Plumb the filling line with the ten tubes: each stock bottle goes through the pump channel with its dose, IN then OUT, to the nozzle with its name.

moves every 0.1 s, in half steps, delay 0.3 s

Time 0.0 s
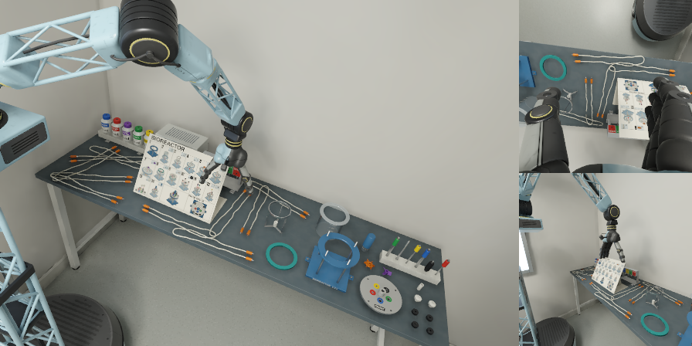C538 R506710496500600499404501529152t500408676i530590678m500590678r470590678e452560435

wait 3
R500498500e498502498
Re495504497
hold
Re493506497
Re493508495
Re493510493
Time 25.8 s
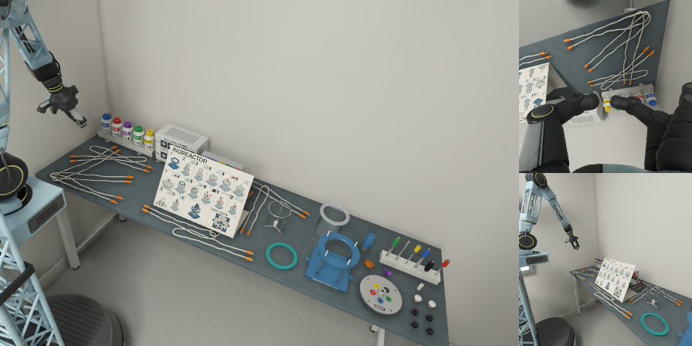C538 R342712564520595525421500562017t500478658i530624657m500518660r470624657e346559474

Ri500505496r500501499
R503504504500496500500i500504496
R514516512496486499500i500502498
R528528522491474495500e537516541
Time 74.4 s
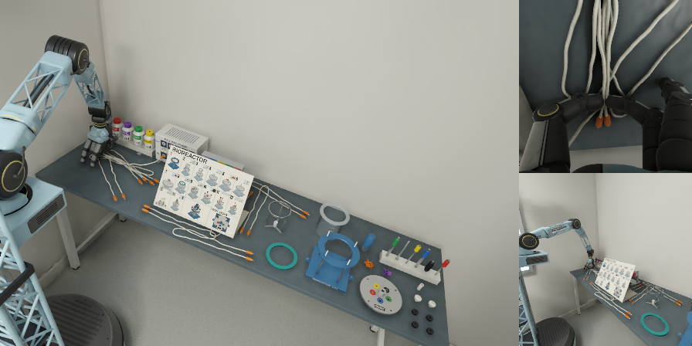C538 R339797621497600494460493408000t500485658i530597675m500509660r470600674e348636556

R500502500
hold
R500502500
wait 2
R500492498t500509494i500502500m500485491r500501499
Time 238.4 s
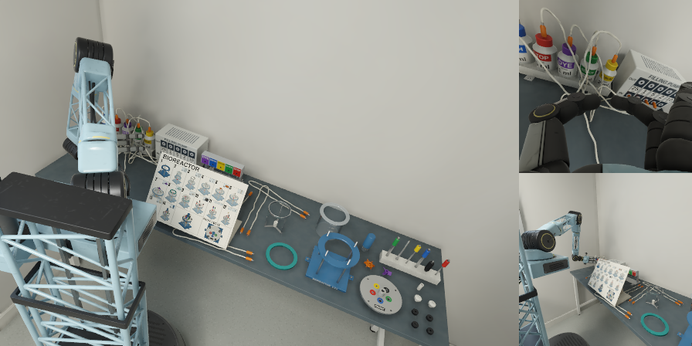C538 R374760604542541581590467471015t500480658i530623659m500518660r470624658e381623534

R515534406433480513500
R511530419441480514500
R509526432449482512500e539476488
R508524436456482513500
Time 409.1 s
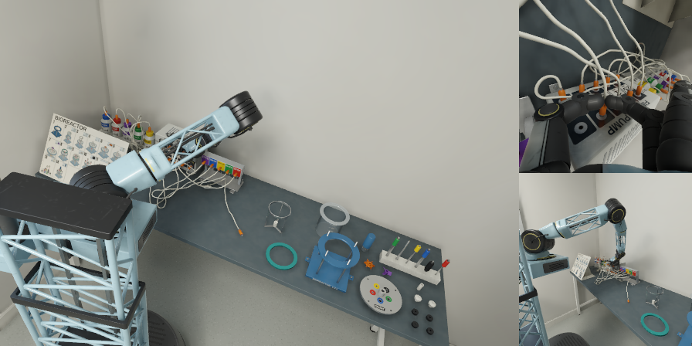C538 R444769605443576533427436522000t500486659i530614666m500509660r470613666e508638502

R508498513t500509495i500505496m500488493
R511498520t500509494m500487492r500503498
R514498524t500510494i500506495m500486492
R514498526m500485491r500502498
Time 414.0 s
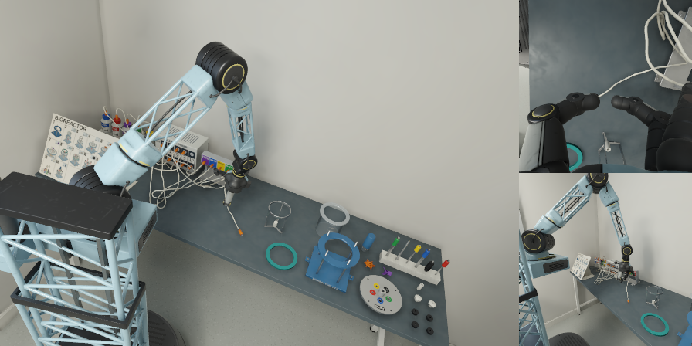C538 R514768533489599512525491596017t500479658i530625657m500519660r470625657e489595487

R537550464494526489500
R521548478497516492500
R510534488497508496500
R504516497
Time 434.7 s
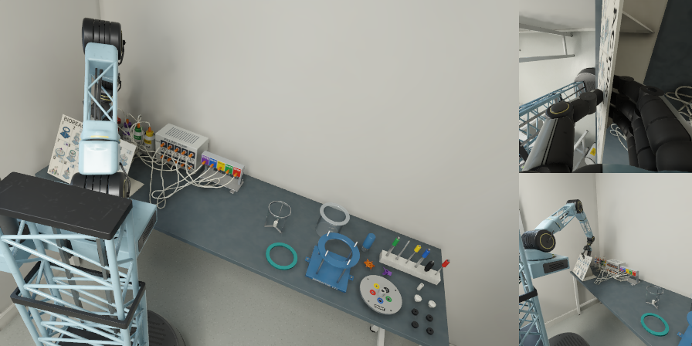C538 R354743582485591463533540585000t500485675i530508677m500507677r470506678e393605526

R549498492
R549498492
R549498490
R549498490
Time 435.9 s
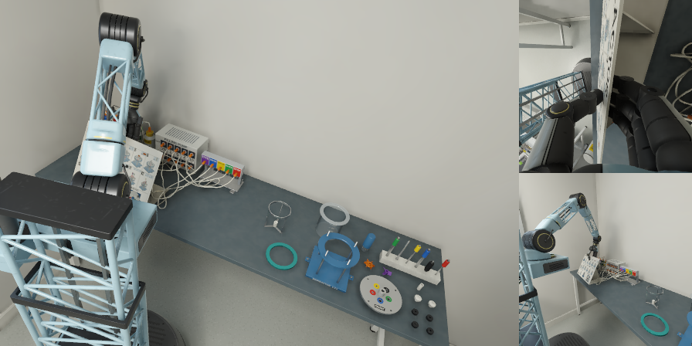C538 R384743577485591463533540585000t500485675i530508677m500507677r470506678e408598523

hold
Ri500493497
hold
R508500499
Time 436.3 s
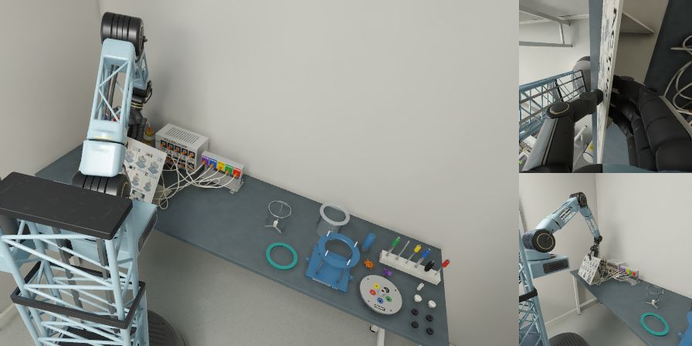C538 R388743576485591462533540585000t500485675i530508677m500507677r470506678e410597522

R517500495
R527498494
R534498495
R539498494
R543498493
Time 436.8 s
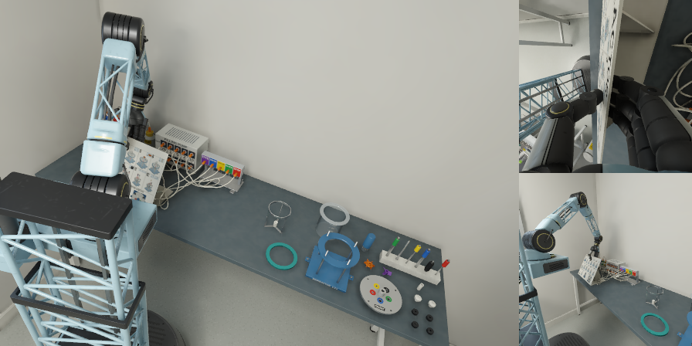C538 R390743576485591462533540585000t500485675i530508677m500507677r470506678e410597522

R545498493
R545498493
R543498491
R543498491
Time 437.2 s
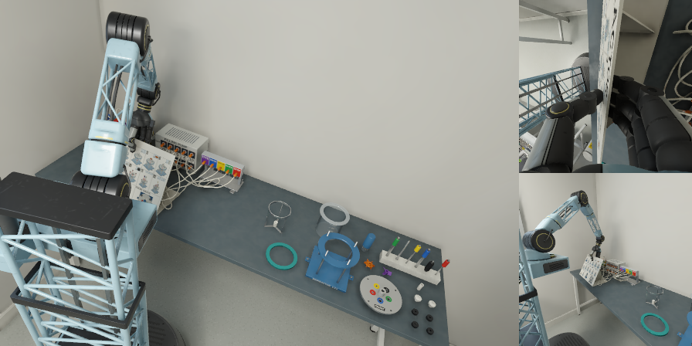C538 R399743574485591462533540585000t500485675i530508677m500507677r470506678e414596521

R545498493
R545498493
R545498493
R545498493
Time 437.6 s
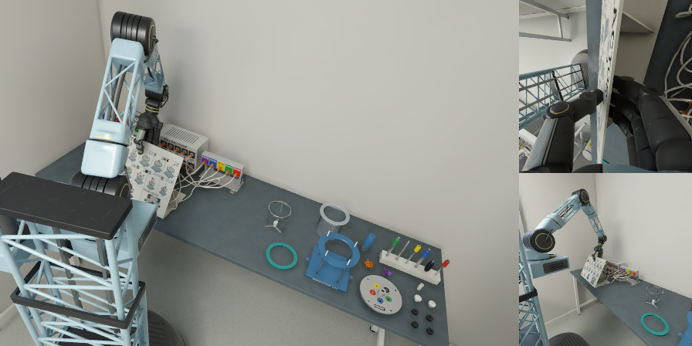C538 R408743572485591462533540585000t500485675i530508677m500507677r470506678e419595521

R543500491
R539500492
R531500493
R524498496
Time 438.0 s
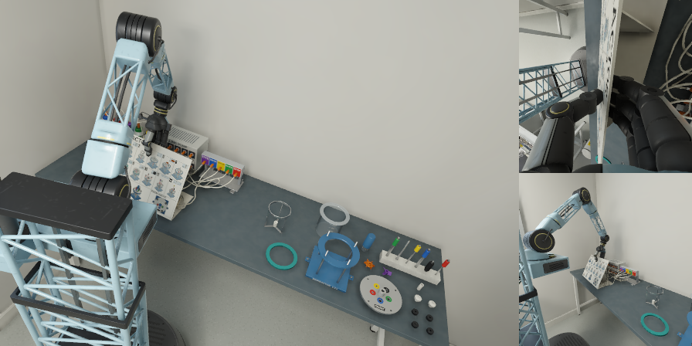C538 R418743571485591462533540585000t500485675i530508677m500507677r470506678e423594520

hold
R504500499
hold
hold
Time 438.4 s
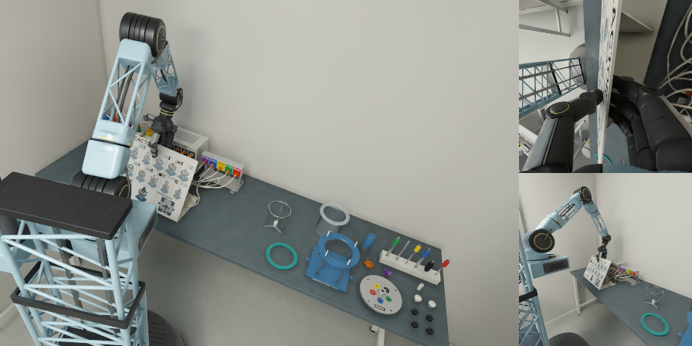C538 R424743570485591462533540585000t500485675i530508677m500507677r470506678e426594519

R510498498
R520498497502498500500
R528500496
R532500495
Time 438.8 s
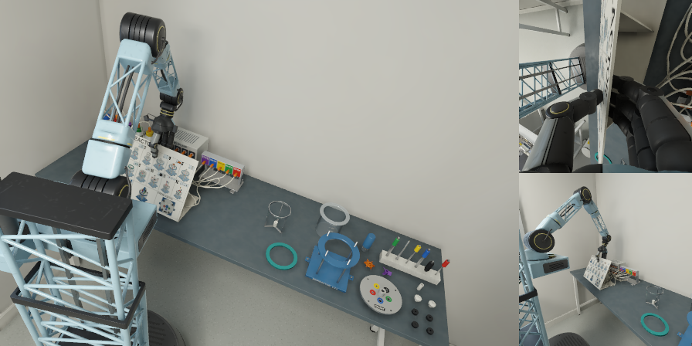C538 R424743570485591462533540585000t500485675i530507677m500507677r470506678e426594519

R536500494500498500500
R541500493
R543498493500498500500
R543498493
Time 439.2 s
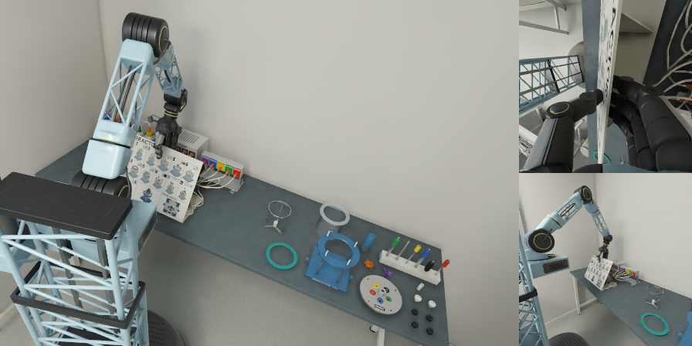C538 R429743569486592463533540586000t500485675i530508677m500507677r470506678e428593518

R543500493500498500500
R543500493
R543500493500498502500t500510496i500493496r500492496
R541500493
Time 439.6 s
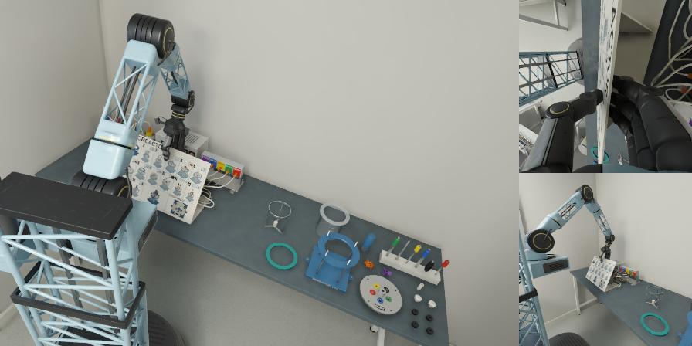C538 R438743567486592463531540586000t500485675i530507677m500507677r470506678e432593518

R541500493500498500500
R539498494
R538498494500498500500
R534498495
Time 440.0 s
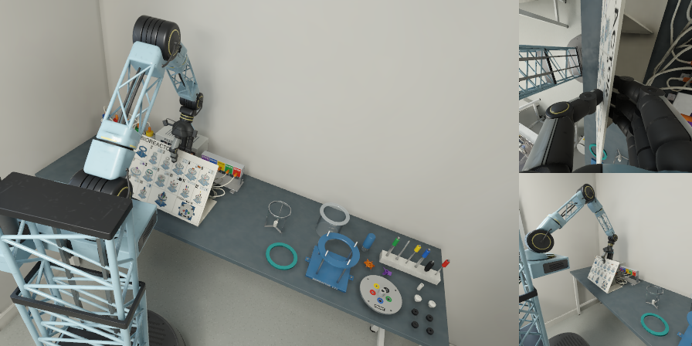C538 R447743566486592463530540587000t500485675i530508677m500507677r470505678e437594517

R528498496
R522498496500498500500
R514498498
hold
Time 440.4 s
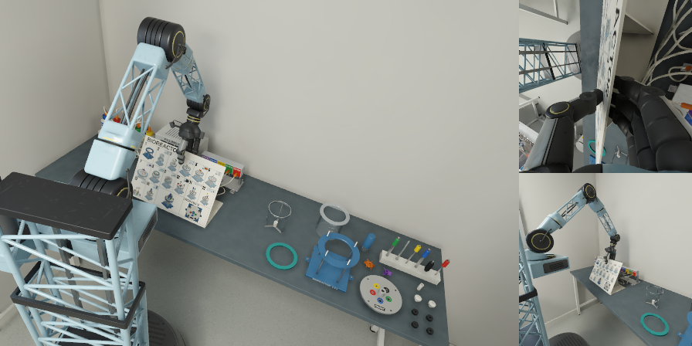C538 R455743564486592463529540587000t500485675i530508677m500507677r470505678e440594517

hold
hold
hold
R500500500
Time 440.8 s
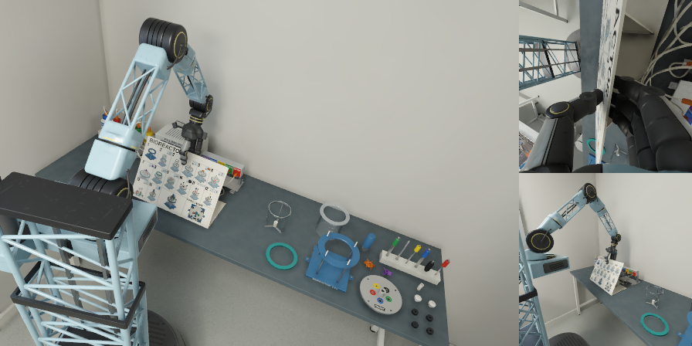C538 R457743564486592462528540587000t500485675i530508677m500507677r470505678e442594517

Rt500508497i500493497m500496498r500495498
R500500500t500503499i500498499m500499499r500498499
Rt500499500i500501500m500501500r500501500
hold
Rt500499500i500501500m500501500r500501500
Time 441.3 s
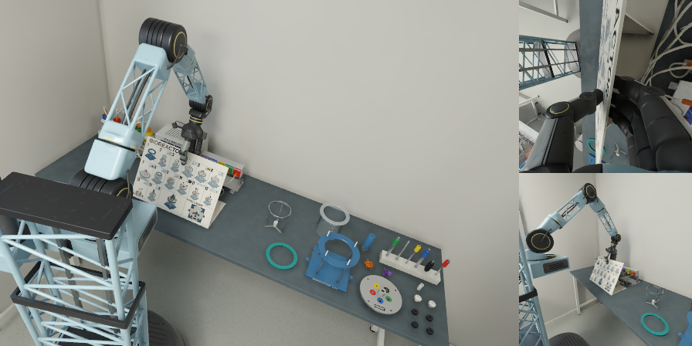C538 R457743564486592462528540587000t500485675i530508677m500507677r470505678e442594517

Rt500499500m500501500r500501500
Rt500497500i500503500m500503500r500503500
Rt500493500i500507500m500509500r500509500
Rt500488500i500511501m500513501r500515500
Rt500491500i500510501m500512501r500514500
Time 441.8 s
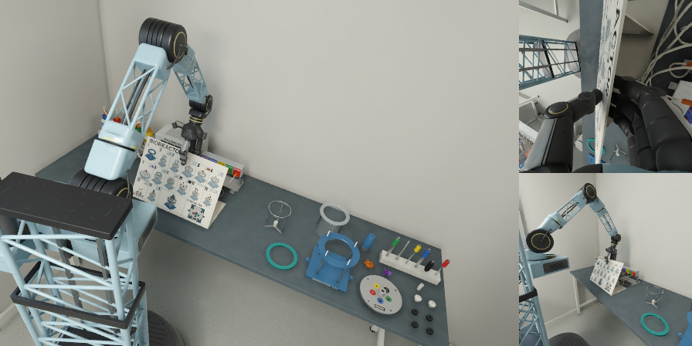C538 R457743564486592462528540587003t500483676i530510677m500509677r470507678e442594517

Rt500495500i500507501
Rt500500499i500504500
Rt500501500
hold
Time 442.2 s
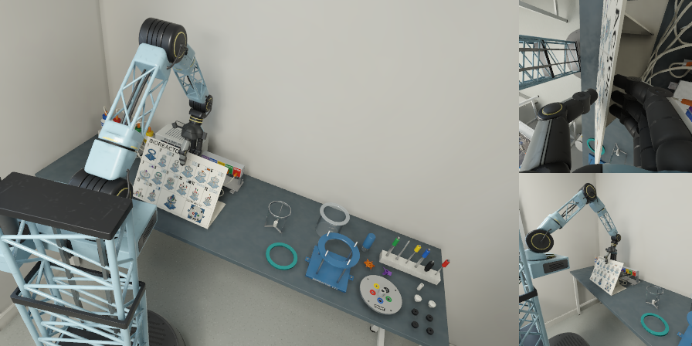C538 R457743564486592462528540587023t500474676i530520678m500520678r470519678e442594517

hold
R504484510t500499500i500502500m500502500r500502500
R509466519
R512450526i500502500m500502500r500502500
R513442530500500502500t500499500
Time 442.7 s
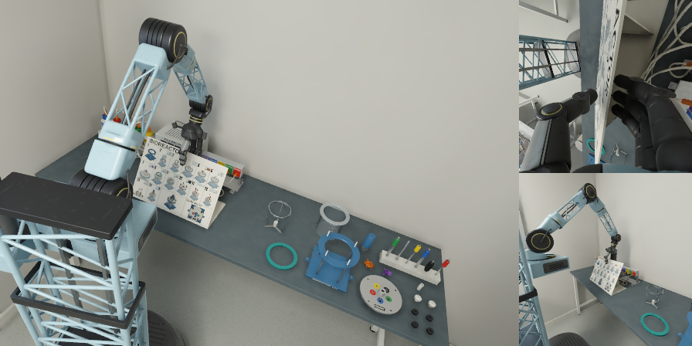C538 R457743564486592462528540587026t500474676i530523678m500523678r470523678e442594517

R514434536
R514428534t500498500i500501500m500502500r500502500
R507422521t500495500i500505500m500505500r500505500
R500420502t500492500i500508500m500508500r500508500
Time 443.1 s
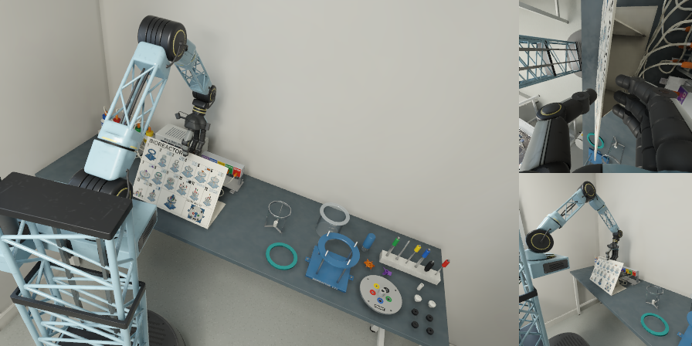C538 R460732570486592463528540587029t500473676i530525678m500525678r470525678e442592515

R493422479502500498500t500489500i500511500m500510500r500510500
R486430462506500497500t500488500i500512500m500511500r500511500
R479444443512500496500t500488500i500512500m500512500r500512500
R474458429515500493500t500488500i500512500m500512500r500512500
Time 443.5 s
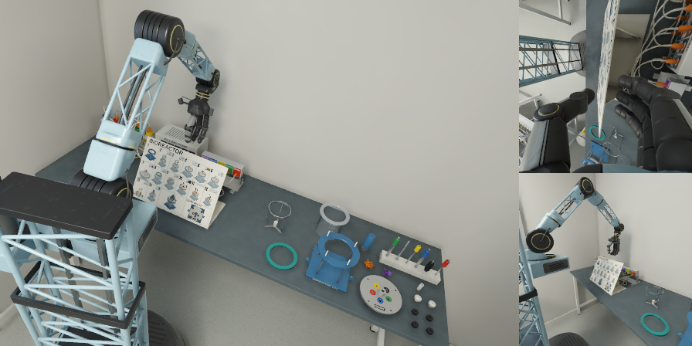C538 R461717574486592463528540587037t500469676i530529678m500529678r470529678e441587510

R471466424517500493500t500488500i500511500m500512500r500512500
R469468424517500493500r500508500
R472470430515500493500
R478472437515500493500
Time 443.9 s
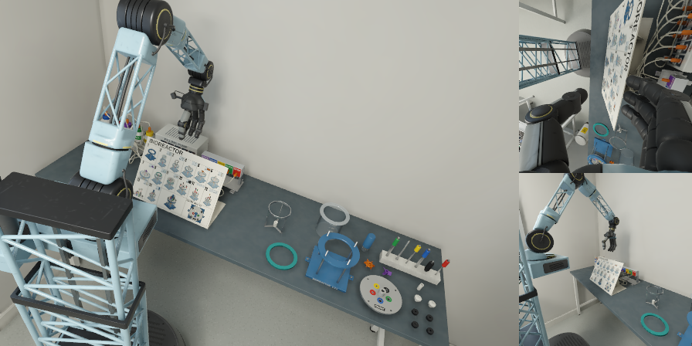C538 R456704561490595472529530591067t500454676i530545678m500544679r470544678e435574493

R481478448512500496500
R485484460508500497500
R491492479504500497500
hold
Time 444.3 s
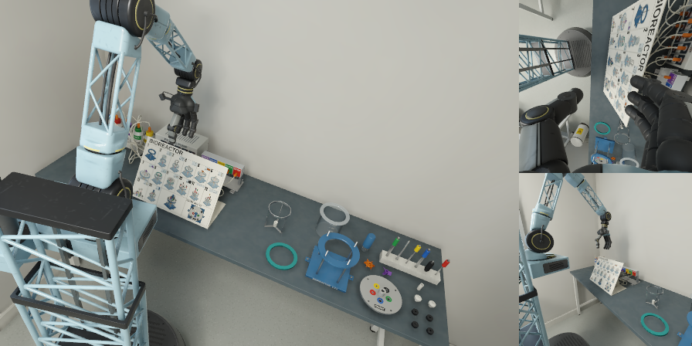C538 R451698546494599484531517594079t500448676i530550678m500550678r470550678e428562471

hold
hold
hold
hold
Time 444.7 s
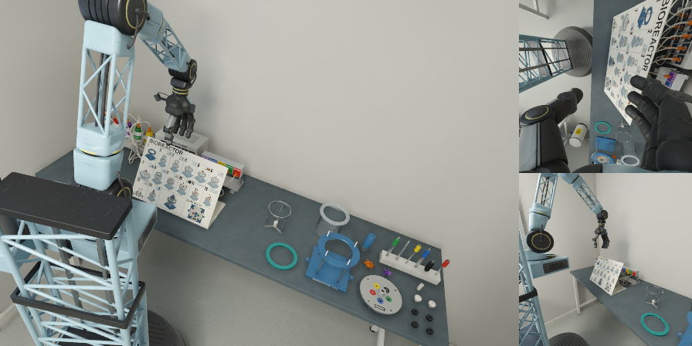C538 R449697543496599487531513594080t500448676i530550678m500551678r470550678e425559463

hold
hold
hold
hold
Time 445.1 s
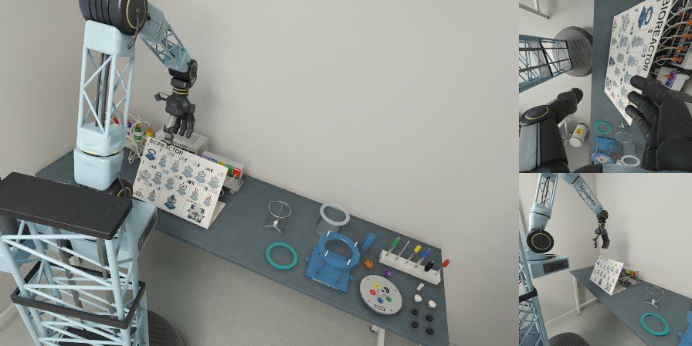C538 R449697543496599487531514594080t500448676i530550678m500551678r470550678e426559463

hold
hold
hold
hold
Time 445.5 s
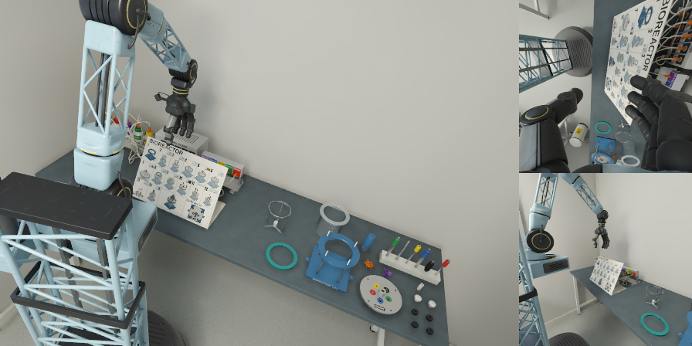C538 R449697543496599487531514594080t500448676i530550678m500551678r470550678e426559463

hold
hold
hold
hold
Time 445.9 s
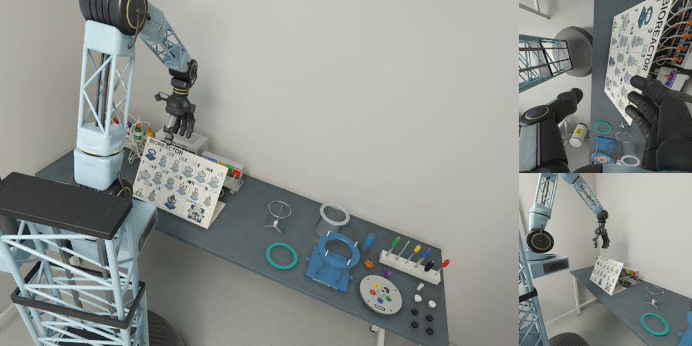C538 R449697543496599487531514594080t500448676i530550678m500551678r470550678e426559463

done
